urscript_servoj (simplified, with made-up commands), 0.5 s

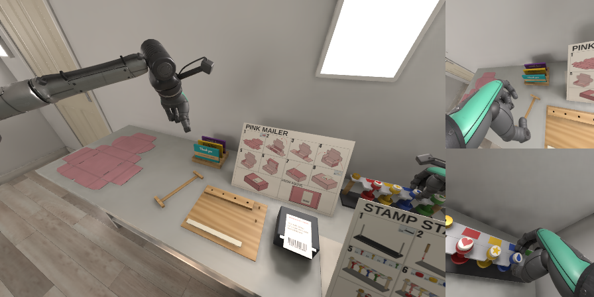R joints 59 73 -59 69 61 -48 32, 557 -600 137, 4 -3 -100, 87 -49 5, 29, tips 15 25 124, 24 69 125, 6 68 125, -10 41 63, -21 39 57. L joints 110 51 -90 101 76 -86 74, 540 192 334, -9 -16 -98, -92 -37 14, 28, tips 16 -17 106, 16 -77 108, 7 -44 74, -10 -40 66, -21 -39 60. Torso joints 299. Base. Head 9 31. Camera 121 13 571, 80 13 -58, 15 -99 -1
right: servoj([1.0261, 1.2711, -1.0344, 1.2056, 1.0724, -0.8332, 0.5651])
right: rq_move(178)
right: set_thumb([0.015, 0.025, 0.124])
right: set_index([0.024, 0.069, 0.125])
right: set_middle([0.006, 0.068, 0.125])
right: set_ring([-0.010, 0.041, 0.063])
right: set_little([-0.021, 0.039, 0.057])
left: servoj([1.9151, 0.8890, -1.5712, 1.7577, 1.3325, -1.4952, 1.2923])
left: rq_move(180)
left: set_thumb([0.016, -0.017, 0.106])
left: set_index([0.016, -0.077, 0.108])
left: set_middle([0.007, -0.044, 0.074])
left: set_ring([-0.010, -0.040, 0.066])
left: set_little([-0.021, -0.039, 0.060])
set_torso([0.299])
set_base([0.000, 0.000, 0.0000])
set_head([0.1497, 0.5497])

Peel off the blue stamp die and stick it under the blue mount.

right: servoj([1.0750, 1.3408, -0.9869, 1.2930, 1.1021, -0.9418, 0.5426])
right: rq_move(153)
right: set_thumb([0.015, 0.018, 0.124])
right: set_index([0.024, 0.075, 0.125])
right: set_middle([0.006, 0.075, 0.125])
right: set_ring([-0.010, 0.040, 0.065])
right: set_little([-0.021, 0.039, 0.059])
left: servoj([1.9152, 0.8901, -1.5710, 1.7593, 1.3325, -1.4954, 1.2928])
left: rq_move(181)
left: set_thumb([0.016, -0.017, 0.107])
set_base([0.000, 0.000, -0.0002])
set_head([0.1485, 0.5496])
